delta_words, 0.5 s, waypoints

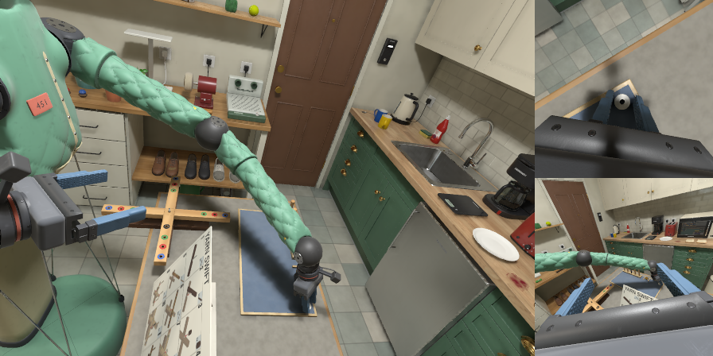R -173 342 373, 66 18 73, 75 -5 -66, 110. L 322 845 550, 29 93 -21, -59 0 -81, 36. Camera 872, 12 57 82, 98 -21 0

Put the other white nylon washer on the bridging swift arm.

R away 1 tipaway 0 L down 5 away 1 tipaway 0 close 36
